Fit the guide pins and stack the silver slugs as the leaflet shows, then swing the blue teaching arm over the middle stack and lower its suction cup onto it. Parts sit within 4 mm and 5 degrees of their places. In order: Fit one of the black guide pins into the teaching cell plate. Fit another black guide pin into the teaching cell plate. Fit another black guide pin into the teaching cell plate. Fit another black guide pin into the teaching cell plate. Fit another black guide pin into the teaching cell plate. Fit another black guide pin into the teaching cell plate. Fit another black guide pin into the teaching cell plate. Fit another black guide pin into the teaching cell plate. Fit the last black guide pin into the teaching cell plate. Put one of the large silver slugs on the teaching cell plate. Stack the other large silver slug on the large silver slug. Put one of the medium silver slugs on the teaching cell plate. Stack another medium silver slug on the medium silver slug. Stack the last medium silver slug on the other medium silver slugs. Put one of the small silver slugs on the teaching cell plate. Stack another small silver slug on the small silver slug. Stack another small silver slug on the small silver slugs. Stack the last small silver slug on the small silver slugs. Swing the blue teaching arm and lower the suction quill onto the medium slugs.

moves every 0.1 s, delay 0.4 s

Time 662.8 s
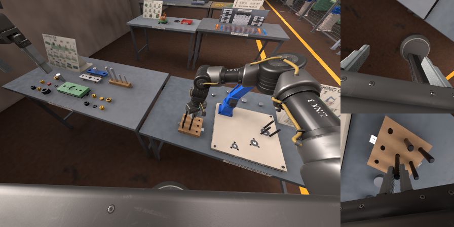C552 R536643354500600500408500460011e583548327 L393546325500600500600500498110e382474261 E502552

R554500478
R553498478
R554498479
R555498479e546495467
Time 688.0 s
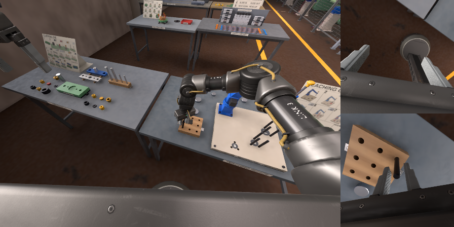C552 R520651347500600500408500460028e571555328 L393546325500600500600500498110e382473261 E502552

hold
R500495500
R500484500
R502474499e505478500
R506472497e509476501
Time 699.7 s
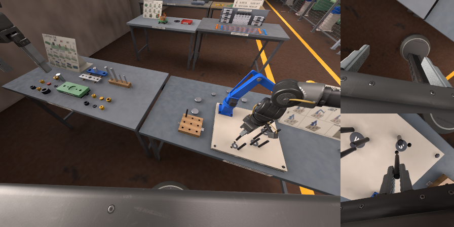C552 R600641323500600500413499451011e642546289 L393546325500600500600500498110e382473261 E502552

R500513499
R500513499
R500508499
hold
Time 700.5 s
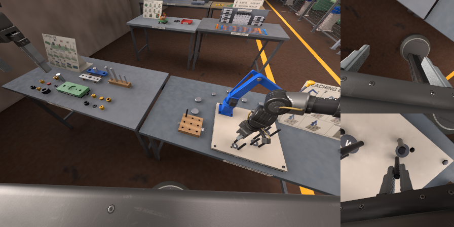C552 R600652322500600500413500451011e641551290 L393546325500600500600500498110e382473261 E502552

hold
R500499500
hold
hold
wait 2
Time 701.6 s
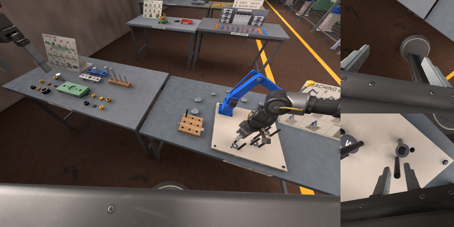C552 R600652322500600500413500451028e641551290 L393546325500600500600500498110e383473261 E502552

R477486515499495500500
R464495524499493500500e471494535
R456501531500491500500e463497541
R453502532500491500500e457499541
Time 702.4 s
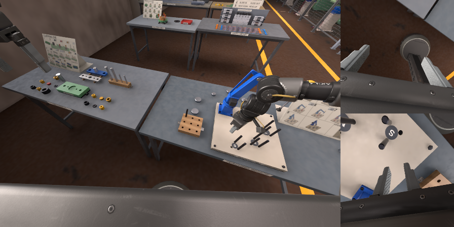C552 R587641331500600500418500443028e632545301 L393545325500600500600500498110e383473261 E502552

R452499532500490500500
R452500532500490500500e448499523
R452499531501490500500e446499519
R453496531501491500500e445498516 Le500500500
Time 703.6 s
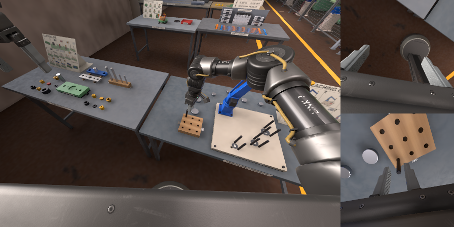C552 R530640368500600500445500416028e570545328 L393546325500600500600500498110e383473261 E502552

R500512500
R499504500
hold
hold
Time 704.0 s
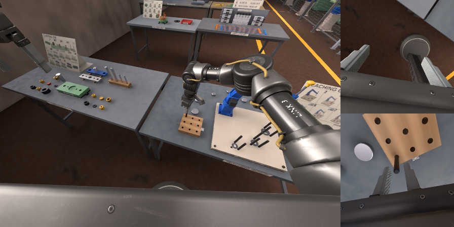C552 R527648370500600500447500415028e564552328 L393546325500600500600500498110e382473261 E502552

hold
R502500500
R502500499500500500472
R502500499
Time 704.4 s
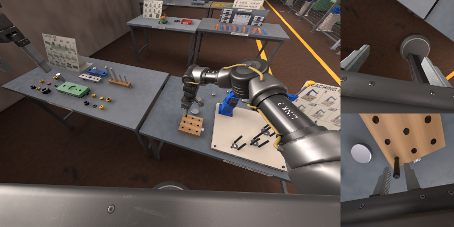C552 R527651370500600500447500415028e563555328 L393546325500600500600500498110e383473261 E502552

hold
hold
R500497500
R500488500
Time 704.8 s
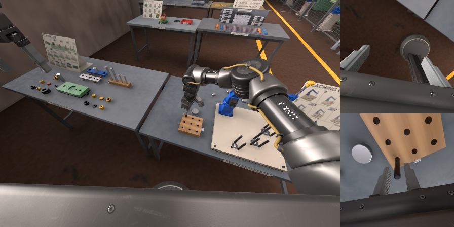C552 R528652370500600500447500415025e564555328 L393546325500600500600500498110e383473261 E502552

R500477500
R502472499
R506473495499499500500
R516480486499496500500
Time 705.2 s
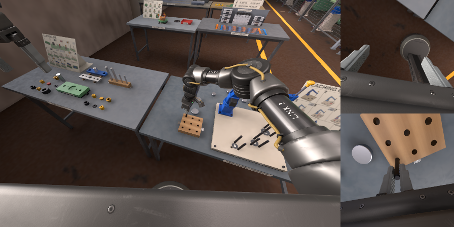C552 R528651370500600500447500415011e564554328 L393546325500600500600500498110e383473261 E502552

R528489476500494500500e543483496
R537496468500492501500
R542498463499491501500
R543498462499490500500
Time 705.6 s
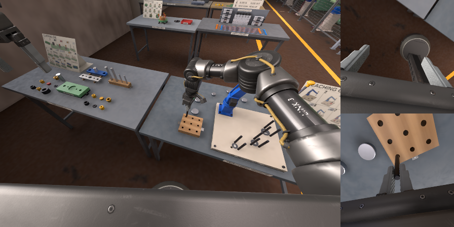C552 R529642369500600500447500415011e568548328 L393546325500600500600500498110e383473261 E502552

R543498462500490500500
R543498462500490500500e549492480
R543498462499490500500
R543498462499490500500
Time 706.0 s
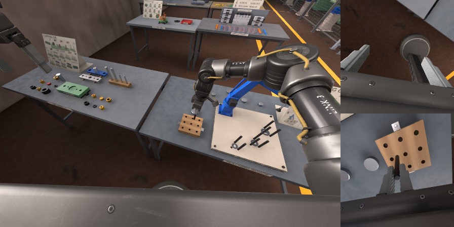C552 R542639357499600500456500410011e587543326 L393546325500600500600500498110e382473261 E502552

R543500462499490500500
R543501462500491500500
R543502462500491499500
R543502463500491499500e539499465
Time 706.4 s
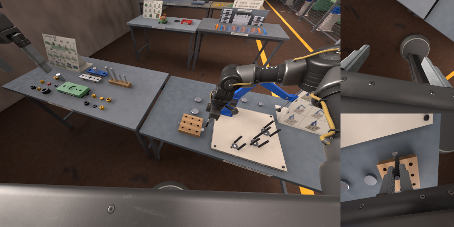C552 R560638342499600500470500405011e608540318 L393546325500600500600500498110e382473261 E502552

R540502465499491500500
R532502471499493500500
R522502480500495500500
R512501490500497500500
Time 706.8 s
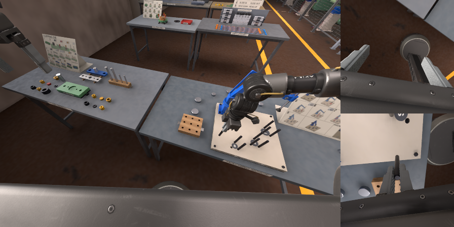C552 R577639327500600500483500402011e626540306 L393546325500600500600500498110e382473261 E502552

hold
hold
hold
hold
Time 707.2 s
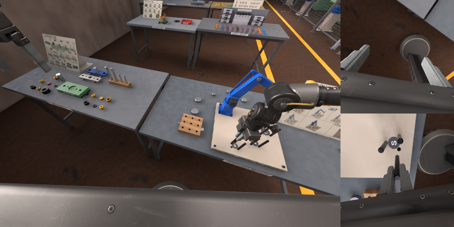C552 R590639316499600500493500400011e639540293 L393545325500600500600500498110e382473261 E502552

R502508498
R503515497
R502518497
R500515499
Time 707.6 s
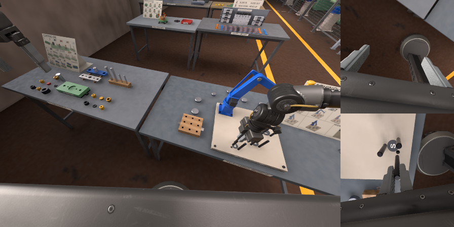C552 R592639315499600500494500400011e640540291 L393546325500600500600500498110e383473261 E502552

R500514499
R500513500
R500513500e499513501 Le500499500
R500513500e501514499
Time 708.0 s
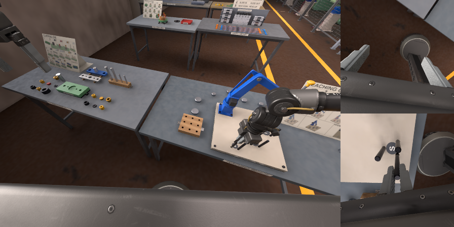C552 R592644314499600500494500400011e640544292 L393545325500600500600500498110e383473261 E502552

hold
R500503500
hold
hold
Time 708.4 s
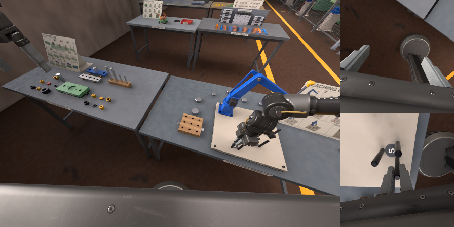C552 R593650314500600500494500400011e640548292 L393546325500600500600500498110e383473261 E502552

R500500500500500500517
hold
hold
hold
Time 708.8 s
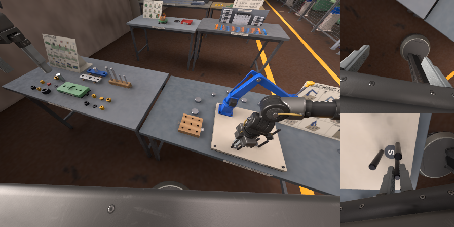C552 R593652314500600500494500400011e640551292 L393546325500600500600500498110e382473261 E502552

hold
hold
hold
hold
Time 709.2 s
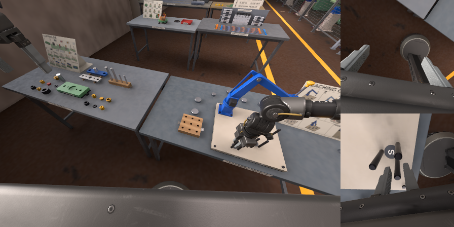C552 R593652314500600500494500400028e640551292 L393546325500600500600500498110e382473261 E502552

R500487500
R500473500
R500457501
R502447501
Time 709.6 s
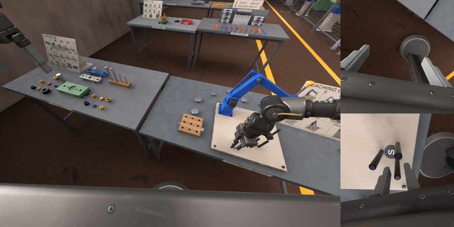C552 R593652314500600500494500400028e640551292 L393546325500600500600500498110e382473261 E502552

R504442503
R506441504e501460488
R506441506e498454488
R506440506e496452486
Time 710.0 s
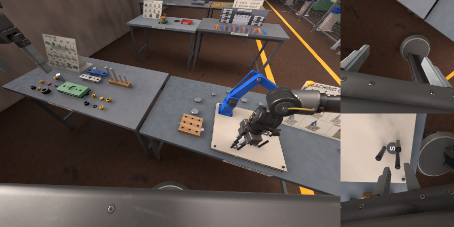C552 R593640314499600500494500400028e641545290 L393546325500600500600500498110e382473261 E502552

R505440505e494455485
R505439505e493454483
R506440505e490453481
R506440505e488456481
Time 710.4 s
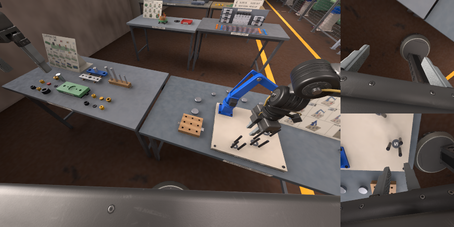C552 R595616316499600500494500400028e643529285 L393546325500600500600500498110e383473261 E502552

R506442505e485458482
R505445505500500499500e484461484
R505454505e486470488
R503468503
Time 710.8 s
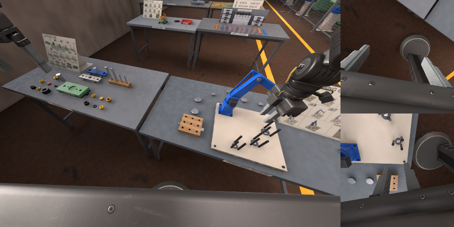C552 R597591318499600500494500400028e641511277 L393546325500600500600500498110e383473261 E502552

R502483502
hold
hold
hold
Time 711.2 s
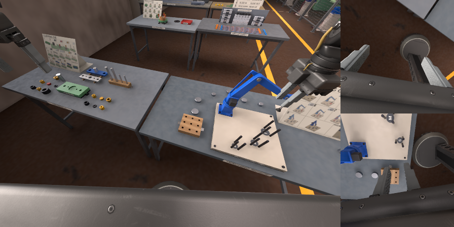C552 R599571320500600500494500400028e636496270 L393546325500600500600500498110e383473261 E502552

hold
B500500498
B500500491
B500500482
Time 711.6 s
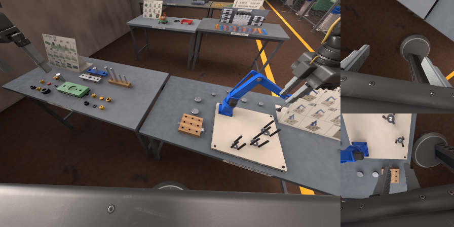C552 R599568320500600500494500400028e634494269 L393546325500600500600500498110e382473261 E502552

B500500472
R502501499 B500500463
L502499501 B500500454
B500500446
R501500499 B500500440
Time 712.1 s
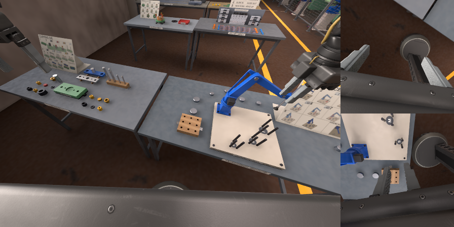C552 R600568320500600500494500400028e635494269 L393546325500600500600500498110e383473261 E502552

L501500500 B500500434
B500500429
B499500425
B499500423
